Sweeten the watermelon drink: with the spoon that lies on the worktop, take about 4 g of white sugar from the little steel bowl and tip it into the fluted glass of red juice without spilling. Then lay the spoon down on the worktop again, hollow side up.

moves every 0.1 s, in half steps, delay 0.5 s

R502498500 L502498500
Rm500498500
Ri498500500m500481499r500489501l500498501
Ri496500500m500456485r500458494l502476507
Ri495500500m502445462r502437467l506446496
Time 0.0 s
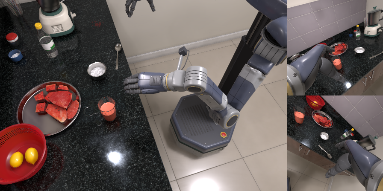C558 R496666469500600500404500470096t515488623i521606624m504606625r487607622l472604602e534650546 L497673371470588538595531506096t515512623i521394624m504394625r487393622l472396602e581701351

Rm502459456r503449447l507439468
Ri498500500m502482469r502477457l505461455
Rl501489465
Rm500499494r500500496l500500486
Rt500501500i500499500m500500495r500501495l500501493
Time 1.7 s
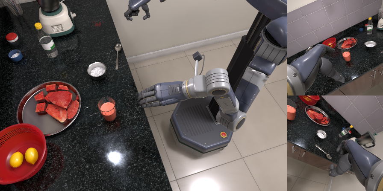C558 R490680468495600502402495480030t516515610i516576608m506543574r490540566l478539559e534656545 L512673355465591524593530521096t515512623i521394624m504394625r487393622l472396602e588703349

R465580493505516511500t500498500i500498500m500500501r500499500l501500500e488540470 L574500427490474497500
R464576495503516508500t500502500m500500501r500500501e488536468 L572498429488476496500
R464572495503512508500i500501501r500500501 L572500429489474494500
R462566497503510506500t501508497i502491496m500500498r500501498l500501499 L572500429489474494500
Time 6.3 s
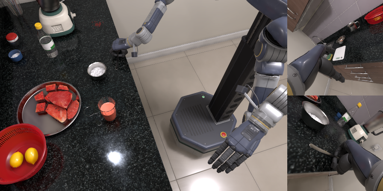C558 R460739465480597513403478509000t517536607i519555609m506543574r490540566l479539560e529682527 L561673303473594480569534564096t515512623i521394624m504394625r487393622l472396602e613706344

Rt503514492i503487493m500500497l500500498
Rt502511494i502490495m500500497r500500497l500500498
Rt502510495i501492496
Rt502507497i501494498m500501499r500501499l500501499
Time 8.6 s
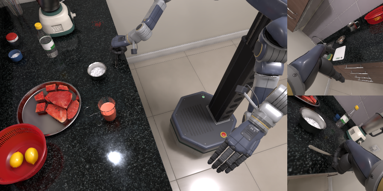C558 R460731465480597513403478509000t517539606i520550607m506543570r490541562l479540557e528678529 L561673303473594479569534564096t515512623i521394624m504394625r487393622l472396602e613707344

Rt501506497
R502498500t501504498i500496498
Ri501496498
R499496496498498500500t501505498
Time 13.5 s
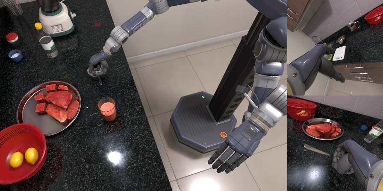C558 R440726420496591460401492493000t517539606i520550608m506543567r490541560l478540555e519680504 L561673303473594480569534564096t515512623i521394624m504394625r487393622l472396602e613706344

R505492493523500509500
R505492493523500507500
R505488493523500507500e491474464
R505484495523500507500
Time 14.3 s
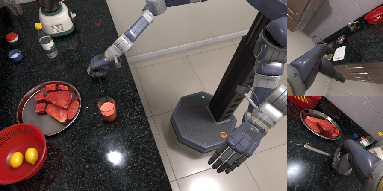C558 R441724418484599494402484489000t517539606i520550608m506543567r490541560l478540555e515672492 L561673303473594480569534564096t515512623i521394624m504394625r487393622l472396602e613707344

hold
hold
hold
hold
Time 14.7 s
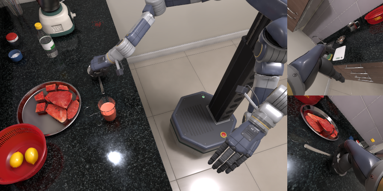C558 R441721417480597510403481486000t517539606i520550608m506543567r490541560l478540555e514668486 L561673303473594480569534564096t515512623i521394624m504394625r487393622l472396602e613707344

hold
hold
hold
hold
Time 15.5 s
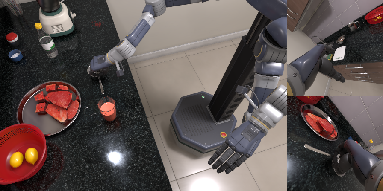C558 R441721416479597512403481486000t517539606i520550608m506543567r490541560l478540555e514667485 L561673303473594480569534564096t515512623i521394624m504394625r487393622l472396602e613707344

R511492511475480491500
R511494510475480491500
R511494510473480488500e510514546
R509494509473480488500e511512542
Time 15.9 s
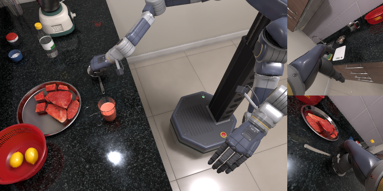C558 R441721417480598509403482484000t517539606i520550608m506543567r490541560l478540555e514668488 L561673303473594480569534564096t515512623i521394624m504394625r487393622l472396602e613707344

R507494509473482488500
R505494509474488486500
R501494510472494482500
R497496510473496478500
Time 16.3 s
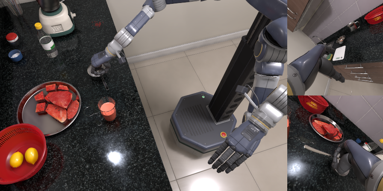C558 R444720418487599489405485473000t517539606i520550607m506543567r490541560l478540555e515672500 L561673303473594480569534564096t515512623i521394624m504394625r487393622l472396602e613707344

R494496511473498478500
R497496510473498478500
R497500510475496478500
R497504510475496478500
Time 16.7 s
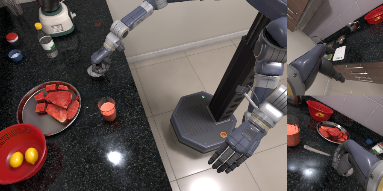C558 R445719418499595468408487464000t517539606i520550607m506543567r490541560l478540555e518675508 L561673303473594480569534564096t515512623i521394624m504394625r487393622l472396602e613707344

R497508510478498481500
R497512508484498486500
R499516506493498493500
R501518506502498500500
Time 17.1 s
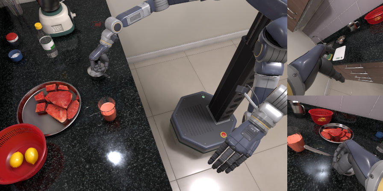C558 R444718420517583447407496464000t517539606i520550607m506543567r490541560l478540555e520681507 L561673303473594480569534564096t515512623i521394624m504394625r487393622l472396602e613707344

R501518504509500505500
R499516504515500510500e496490501
R499512506519500513500e493486505
R497510510520500515500e495488505
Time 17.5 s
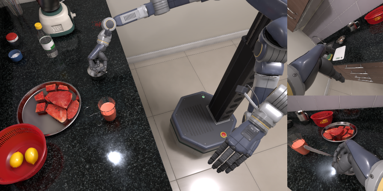C558 R444719420528572437408502462000t517539606i520550607m506543567r490541560l478540555e521683504 L561673303473594480569534564096t515512623i521394624m504394625r487393622l472396602e613707344

R494508511520500515500e496488503
R494506511518500515500e495488505
R499502508518500515500
R501496504520502515500
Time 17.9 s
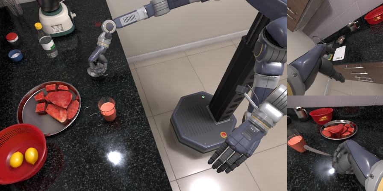C558 R443724421526577441408502461000t517539606i520550607m506543567r490541560l478540555e521683503 L561673303473594480569534564096t515512623i521394624m504394625r487393622l472396602e613707344

R504494499518502517500
R506494497518502517500
R506494497518502517500
R507494495516502518500
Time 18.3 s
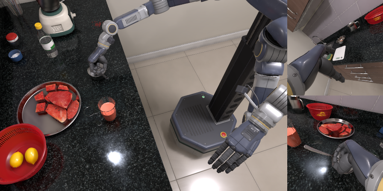C558 R442727424517587454408497461000t517539606i520550607m506543567r490541560l478540555e520681505 L561673303473594480569534564096t515512623i521394624m504394625r487393622l472396602e613707344

R509494495516502518500
R509492495518502518500
R507492495516502518500
R507490495516500518500
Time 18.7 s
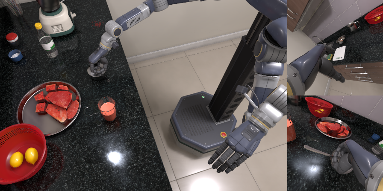C558 R441726424506594467408492462000t517539606i520550607m506543567r490541560l478540555e519678507 L561673303473594480569534564096t515512623i521394624m504394625r487393622l472396602e613707344

R509488495518500518500e493486491
R509484493518500517500
R507482493518500515500
R507482495516500514500
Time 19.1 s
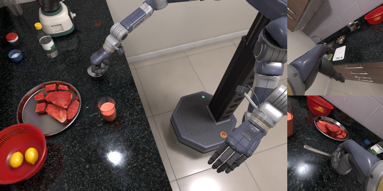C558 R442725423492597479409484461000t517539606i520550607m506543567r490541560l478540555e518675508 L561673303473594480569534564096t515512623i521394624m504394625r487393622l472396602e613707344

R506486497513500510500
R504492499509500505500
R502494500
hold
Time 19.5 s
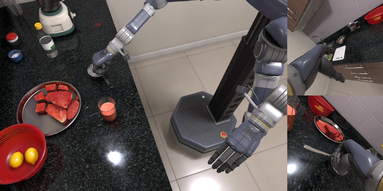C558 R443722422477597494412477459000t517539606i520550607m506543567r490541560l478540555e516672505 L561673303473594480569534564096t515512623i521394624m504394625r487393622l472396602e613707344

hold
hold
hold
hold
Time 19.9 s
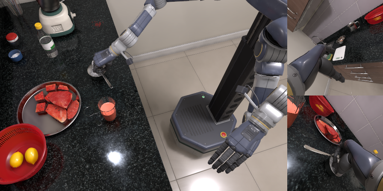C558 R443720421471596502414475456000t517539606i520550607m506543567r490541560l478540555e515671503 L561673303473594480569534564096t515512623i521394624m504394625r487393622l472396602e613707344

hold
hold
R504496499
R507492495
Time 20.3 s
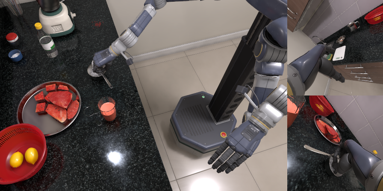C558 R443720421471596502414475457000t517539606i520550607m506543567r490541560l478540555e515671503 L561673303473594480569534564096t515512623i521394624m504394625r487393622l472396602e613707344

R508484487500498502500
R511476477498496502500
R516468470498494500500
R519462464500494500500e491476479
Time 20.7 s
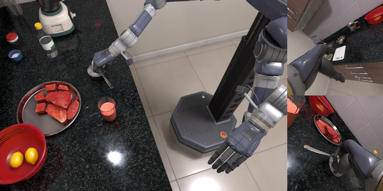C558 R443720421471596502414475457000t517539606i520550607m506543567r490541560l478540555e515671503 L561673303473594480569534564096t515512623i521394624m504394625r487393622l472396602e613707344

R520456458500494500500e491474475
R520452454498492500500e492476471
R522454455498492500500e492476469
R522456455498492500500e494478469
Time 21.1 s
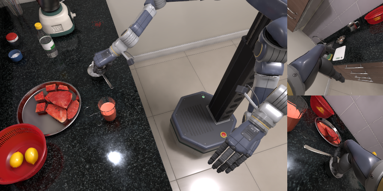C558 R445717418470595501414474456000t517539606i520550607m506543567r490541560l478540555e515670502 L561673303473594480569534564096t515512623i521394624m504394625r487393622l472396602e613707344

R523460451498492500500e496480467
R523468451498492500500
R525474447498490500500
R528482443498490500500
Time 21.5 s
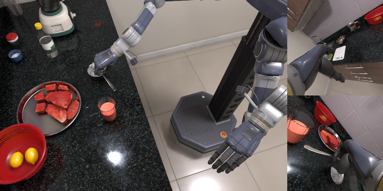C558 R449708408470596499417474451000t517539606i520550607m506543567r490541560l478540555e513665497 L561673303473594480569534564096t515512623i521394624m504394625r487393622l472396602e613706344

R528490441498490502500
R528494441498490502500e506496456
R528498441498490500500e506492452
R528500441498490500500e509496449
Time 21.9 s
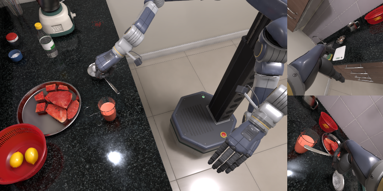C558 R453699397471596496420473446000t517539606i520550607m506543567r490541560l478540555e512660489 L561673303473594480569534564096t515512623i521394624m504394625r487393622l472396602e613707344

R528504439498490502500e513502451
R528508441496490501500e513502449
R525510447496492499500
R522510453498492500500
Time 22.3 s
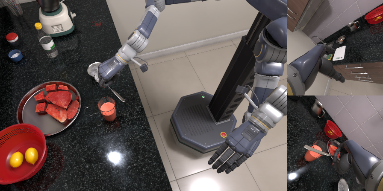C558 R459697383471595493424473441000t517539606i520550607m506543567r490541560l478540555e513659480 L561673303473594480569534564096t515512623i521394624m504394625r487393622l472396602e613707344

R519510462498492500500
R516508470498494502500
R513506481
R507502491500498500500
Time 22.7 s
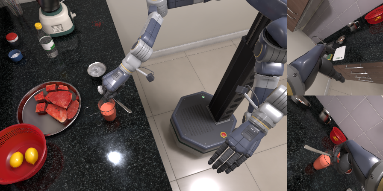C558 R465698369472595489429472435000t517539606i520550607m506543567r490541560l478540555e515659469 L561673303473594480569534564096t515512623i521394624m504394625r487393622l472396602e613707344

R504500499
hold
hold
hold
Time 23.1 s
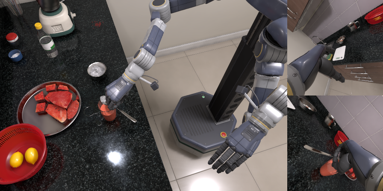C558 R469701358473595486433471432000t517539606i520550607m506543567r490541560l478540555e519660461 L561673303473594480569534564096t515512623i521394624m504394625r487393622l472396602e613707344

hold
R501498504
hold
hold
hold
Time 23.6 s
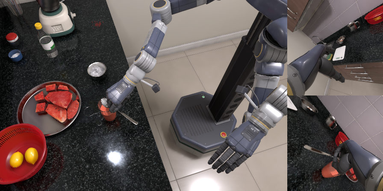C558 R470701357473595486433471431000t517539606i520550607m506543567r490541560l478540555e519660460 L561673303473594480569534564096t515512623i521394624m504394625r487393622l472396602e613707344

R501496506494500499500
R501494506488500498500
R501494508480502495500
R501492508473500492500
R499490510467500492500e491526539
R499492510465502493500e495530540
R501492508467500494500
R501492508467500492500
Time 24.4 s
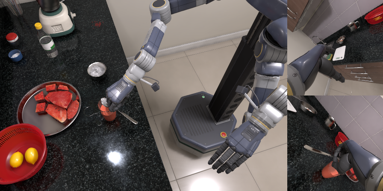C558 R469701358473595482433469433000t517539606i520550607m506543567r490541560l478540555e518662462 L561673303473594480569534564096t515512623i521394624m504394625r487393622l472396602e613707344

R501492510465500491500
R500494512465500493500
R500494514467500494500
R500496514467500494500
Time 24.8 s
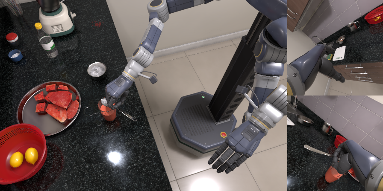C558 R469699358478589461430458442000t517539606i520550607m506543567r490541560l478540555e516668471 L561673303473594480569534564096t515512623i521394624m504394625r487393622l472396602e613706344

R498496512465500493500t501506497m500501499r500501498l500501499
R500496512465500493500i500496497m500501498l500501498
R500498512473500494500t502507497i501495497m500501498r500501498
Ri501495497m500501497r500501498l500501498
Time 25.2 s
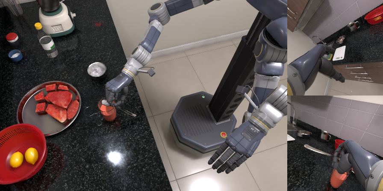C558 R469698359484575436427447456000t517539606i520550607m506543567r490541560l478540555e520682479 L561673303473594480569534564096t515512623i521394624m504394625r487393622l472396602e613707344

Rr500501498
hold
Rt501503499i500498499m500500498r500501498l500501498
Rt501501499i500499499m500499501r500500501l501500500
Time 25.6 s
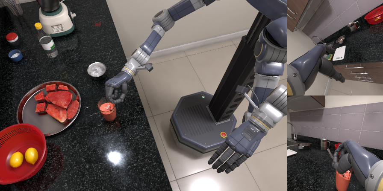C558 R469696361487559421425442469000t517540606i520550607m506544566r490542559l478541554e525691481 L561673303473594480569534564096t515512623i521394624m504394625r487393622l472396602e613706344

Rm500499503r500499502l501499502
Ri500499499m500499504r500499503l501498503
Rm500500503r500499503
Rm500500502l501499502
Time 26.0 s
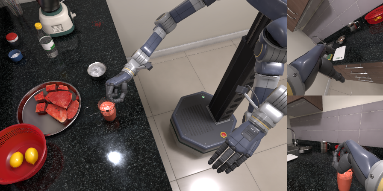C558 R469696361488555417424441472000t517540606i520550607m506545563r490543557l478542552e527694481 L561673303473594480569534564096t515512623i521394624m504394625r487393622l472396602e613707344

hold
Ri500499499
Rm500500501
hold
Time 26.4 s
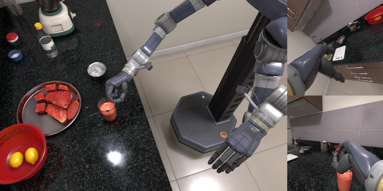C558 R469696361488555418424441472000t517539606i520551607m506544565r490542558l478541553e527694481 L561673303473594480569534564096t515512623i521394624m504394625r487393622l472396602e613707344

hold
hold
hold
hold
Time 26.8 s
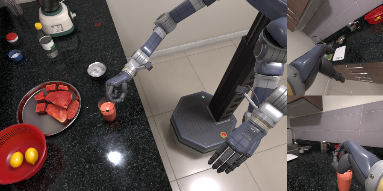C558 R469696361488555418424441472000t517539606i520551607m506544567r490541560l479540555e527694481 L561673303473594480569534564096t515512623i521394624m504394625r487393622l472396602e613707344

hold
hold
hold
hold
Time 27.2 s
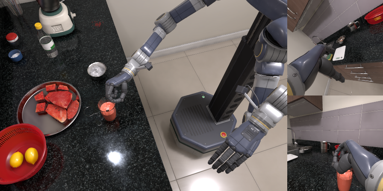C558 R469696361488555418424441472000t517539606i520551607m506544568r490541560l479540555e527694481 L561673303473594480569534564096t515512623i521394624m504394625r487393622l472396602e613707344

Li501500500m501500500r500516501l500505502
Li502500500r500543492l502529507
Li502500500m502500500r502562465l506558491
Lr503548448l507558463
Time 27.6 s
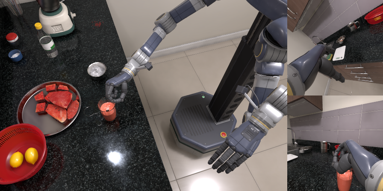C558 R469696361488555418424441472000t517539606i520551607m506544568r490541560l479540555e527694481 L561673303473594480569534564096t515512623i521394624m504394625r487393622l472396602e613707344

Ll505532455
Lr501503480l501507470
Lr500500495l500500490
Lt500498501i501504501m500502500r500499496l500500494
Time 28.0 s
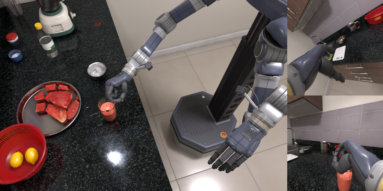C558 R469696361488555418424441472000t517539606i520551607m506544568r490541560l479540555e527694481 L561673303473594480569534564096t515512623i522395624m505394625r487413622l472405606e613707344

R505496509t500497500i499504500m500500501r500500501l500500501 L499498504502500502500t500489501i501514501m500511500
R508492515t499487502i498516502m500500502r500499503l500500502 L495500507504498503500t500489501i500514501m500512500
R512486528502500500500t498479502i497523501m500501503r500499505l500498503 L486502512505496507500t500487501i500511500m500512500r500500499
R517480541506500501500t498481501i497523500m500500502r500499505l501499503 L477504519509494509500t500488500i500511500m500512500
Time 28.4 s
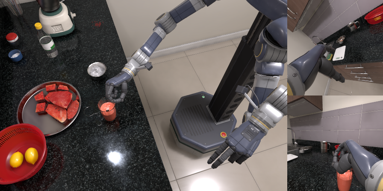C558 R469696361488555418424441472000t517539606i520551607m506544568r490541560l479540555e527694481 L561673303473594480569534564096t515512623i523394624m506394625r490461570l479461565e613707344

R521474553508502501500t499488500i498513499m500499504r500500502 L469506524512490514500t500488500i500511500m500512500
R526468566510502501500t499495499r500500501l500500501 L460508529516488518500t500489500i500511500m500512500
R530468577514500502500t500498499l500500501 L455512532517488520500t500489500i500512500m500512500
R529472583516500504500t501499499e490472579 L451514536519486521500t500490500i500507500m500512500
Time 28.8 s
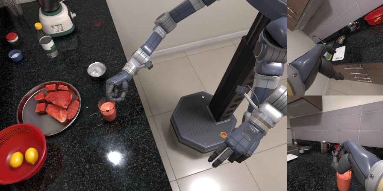C558 R469695362488555418424441472000t517536607i519556608m507544569r490541561l479540556e527694483 L560674303472594481569534564083t515503624i524407626m506403625r490460567l478461560e612707344

R527476588520502505500i500499500 L449514538521484523500t500490500i500506500m500505500
R526478594524504503500 L449514538521484523500t500497500i500503500m500505500
R525482598528504504500 L449514536521486523500t500497500
R525484598528502504500e499444583 L449514536521486523500t500495499i500504499m500504499
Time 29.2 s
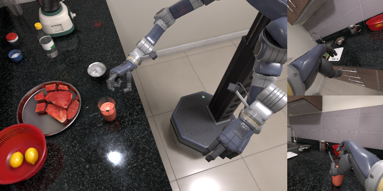C558 R474690374486560421424442470029t515517608i516578608m506543573r490540566l479539558e527694494 L553675308463592487560534572055t515489625i524420626m506418625r490460566l478461559e609709348

R525484598527502506500e503438581 L449514536519486523500t500499500i500501500m500501500
R523482600529504506500 L449514536519486523500t500499500
R523482600530504504500 L449516536521484523500
R523484598528504504500 L447516535521484523500
